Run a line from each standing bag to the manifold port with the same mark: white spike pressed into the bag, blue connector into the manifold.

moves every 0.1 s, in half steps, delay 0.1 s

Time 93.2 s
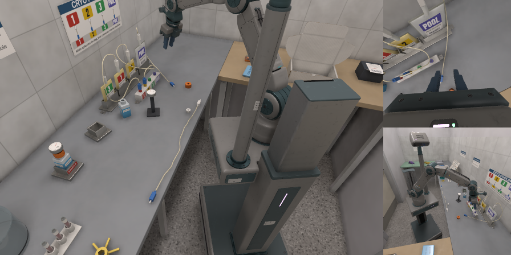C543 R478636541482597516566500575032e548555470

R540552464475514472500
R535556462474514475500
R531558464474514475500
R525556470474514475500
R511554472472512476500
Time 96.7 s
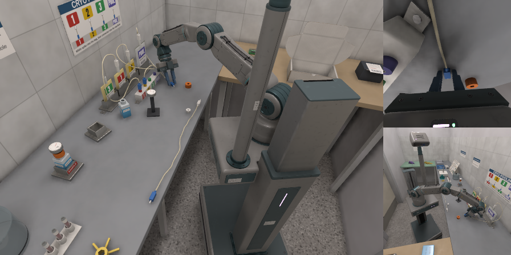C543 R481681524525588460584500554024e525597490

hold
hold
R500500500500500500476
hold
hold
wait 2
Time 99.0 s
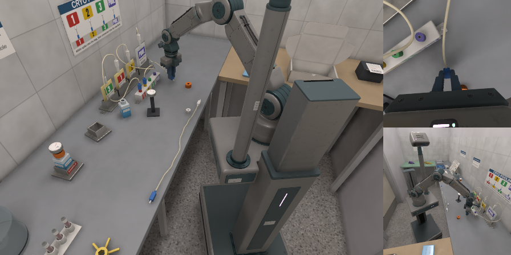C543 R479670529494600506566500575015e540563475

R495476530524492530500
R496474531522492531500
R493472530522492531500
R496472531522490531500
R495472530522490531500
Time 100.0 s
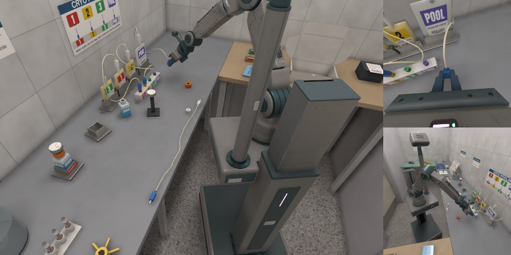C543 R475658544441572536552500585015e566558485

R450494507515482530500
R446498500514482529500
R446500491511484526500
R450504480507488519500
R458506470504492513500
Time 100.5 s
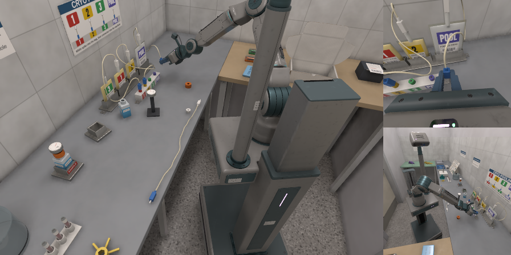C543 R462657545421551535540500592015e574573499

R466506459
R475506459
R484504468
R491502478
R496500487
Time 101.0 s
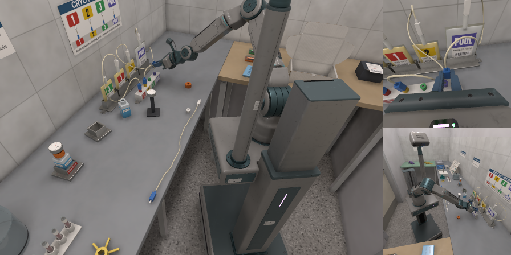C543 R455658536418547533538500593015e568572498

R497500495
R499500498
hold
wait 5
R500502500
R503506501
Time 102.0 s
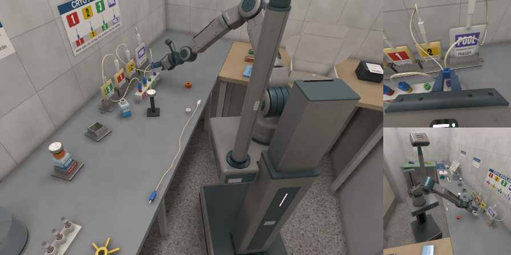C543 R454658535418547533538500593015e567572497

R504510500
R506512499
R504512500
R503512501
R501512502
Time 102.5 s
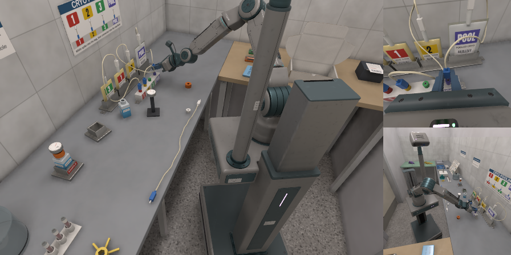C543 R455661535418547533538500593015e567574499

R500510500
R500510500
R500512500
R498516501
R498518501
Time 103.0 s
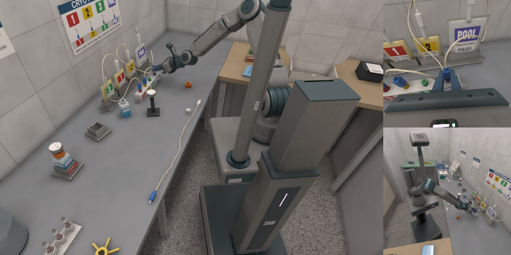C543 R456663535418547534538499593015e567575500

R498520501
R498522501
R498526501
R498524501
R498528501
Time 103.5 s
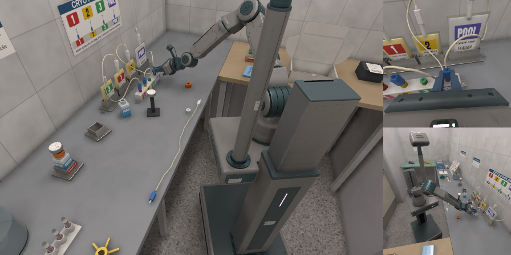C543 R456665535418546534538499593015e567577501

R498532501
R497504504500500500500
R496504502498500496500
hold
hold
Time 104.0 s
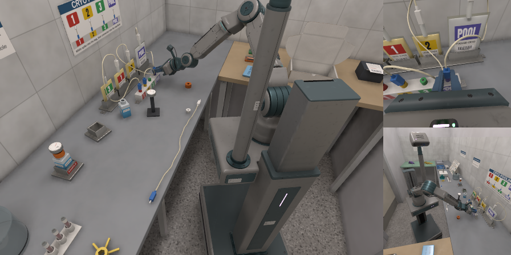C543 R456665535418546534538499593015e567576501

hold
hold
R498502501499500498500
R498500501
hold
hold
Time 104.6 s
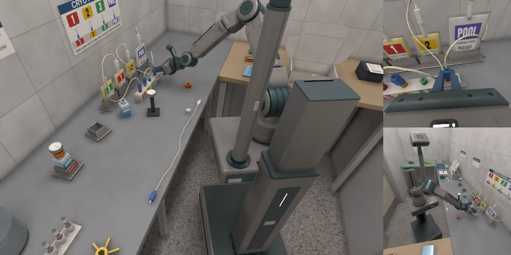C543 R456665535418547533538499593015e566576500

R498498501500500500517
hold
hold
hold
R505498497
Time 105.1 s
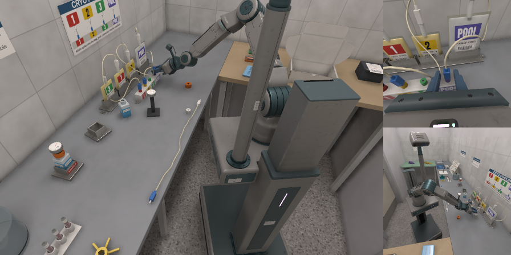C543 R455664535418547533538499593032e566576500

R513494496
R527484491
R539476485498498496500
R549468482496492493500
R552466478496486487500
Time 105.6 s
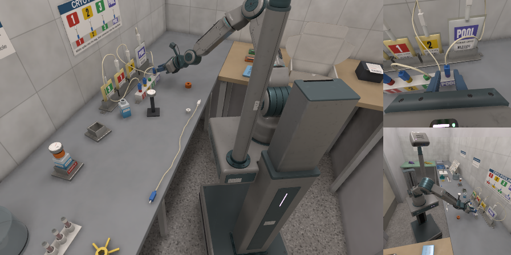C543 R463660532419549531536500593032e573570497

R550466479495482482500
R543466478495476476500
R539468480495472471500
R538466483496472470500
R534470483496472470500
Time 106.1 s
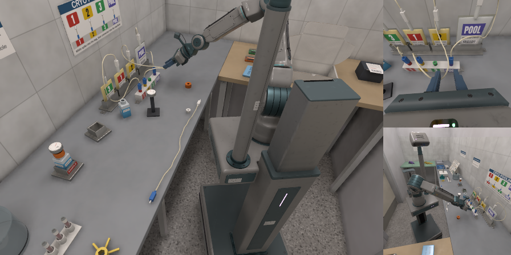C543 R474651526426567513516499599032e588565494

R526476480496472470500
R512490476498472470500
R499502471501472470500
R487510466504470471500
R486518467504472471500
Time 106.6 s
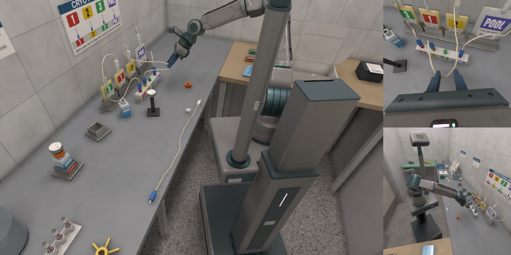C543 R476649520445584495490499599032e585565494

R494522465505472470500
R506522463506472472500
R520520461509472473500
R532518461511474472500
R536518460511474472500
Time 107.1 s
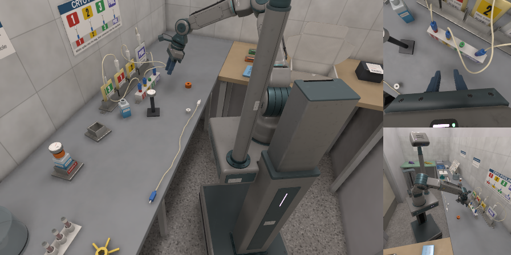C543 R478654510470595490465499594032e574564492

R537516461512472474500
R539518462513472473500
R537516463516472474500
R537516463516472474500
R539514467517474476500
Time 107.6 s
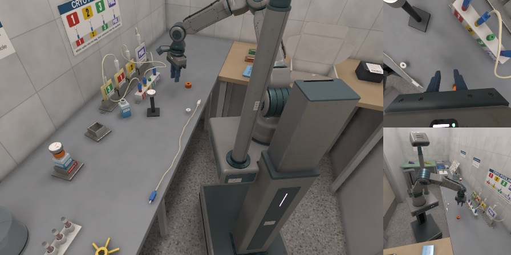C543 R488659500495600497443499582032e568559486

R543512470518474478500
R544510471519472479500
R546508475521472478500
R546508477521472480500
R547506478522472482500
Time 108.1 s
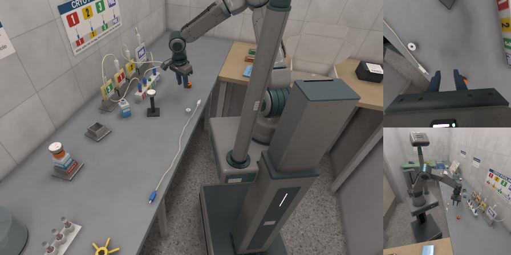C543 R499661492512598515424499565032e564553477

R548504480524474481500
R547504478525474483500
R545504478526472485500
R546506479524472486500
R542506481525474487500
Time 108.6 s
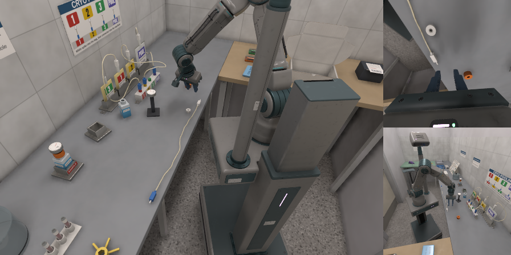C543 R511663486520590540410500544032e562547466

R536514482522476491500
R528526484519482493500
R520536490513488496500
R511540495507494496500e466526526
R505534497504496498500e473524527
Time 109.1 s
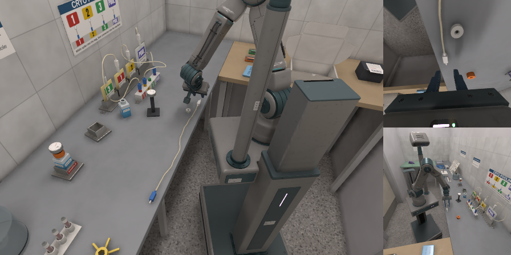C543 R517670483518581555405500531032e555549465

R502522499
R500510500500500500500
hold
hold
hold
R500502500500500500492
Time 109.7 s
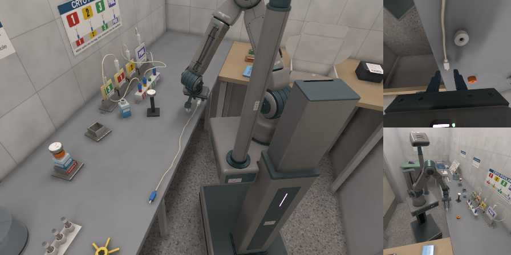C543 R517673483518581556405500530032e552551468

R499506498
R499510498
R499512498500498500500
R499512498
R502512499
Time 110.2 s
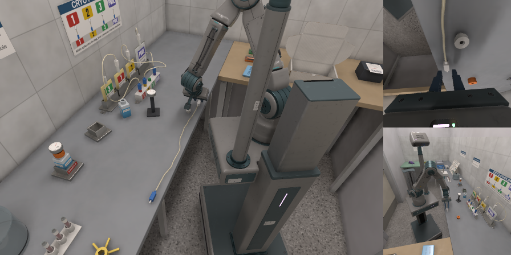C543 R517675482518581556405500530024e550553469

R500512500
R500512500
R500512500
R500512500
R500512500
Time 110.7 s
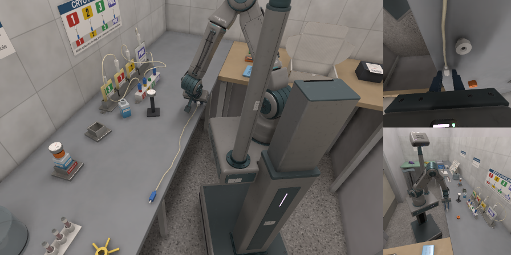C543 R517678482518581556404500530024e548556471

R500512500
R500510500
R500510500
R500500500
hold
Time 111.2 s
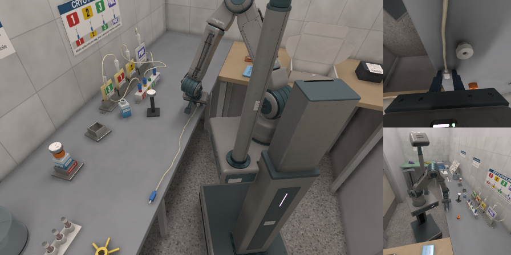C543 R517680482518581557404500530024e547557472

hold
hold
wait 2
R502500499500500500476
hold
hold
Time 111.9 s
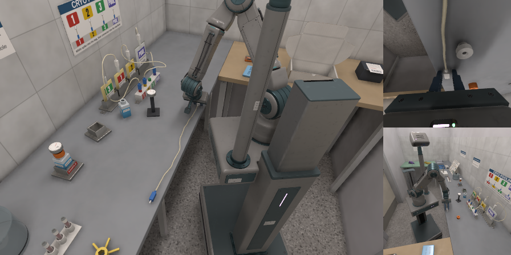C543 R517680482518581556404500530013e547557472

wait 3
R500490500
R500478500498500501500
R502464499495502503500
R502454499490506503500
R501448497484512504500
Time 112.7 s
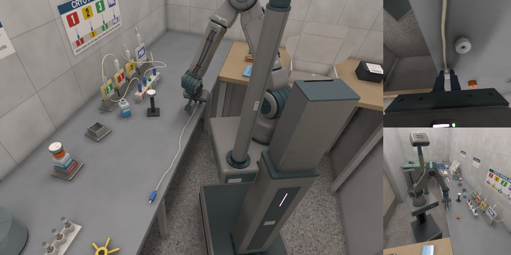C543 R517675482517583554405500530013e554551468

R500448496479514506500
R497452495472518512500
R497456495469520513500
R497458495467520514500e563480488
R496460493469520513500e559486493
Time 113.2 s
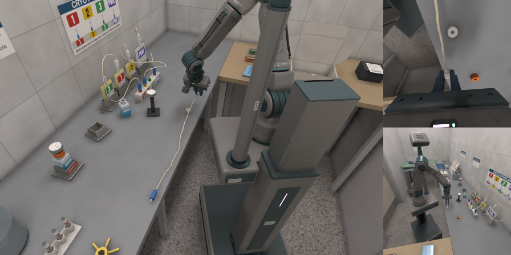C543 R516662481515594532410499544013e571542460

R495460494470520515500
R492458493471520517500
R483456493471522517500
R471454492475524517500
R451452491479528515500
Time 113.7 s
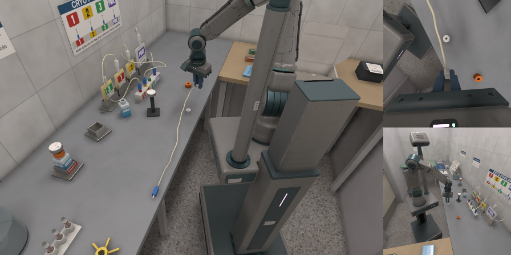C543 R514650479503600505420500560013e582540458

R435450490483532515500
R422450488485534514500
R416448489488534515500
R411448489488534515500
R411448491488536517500
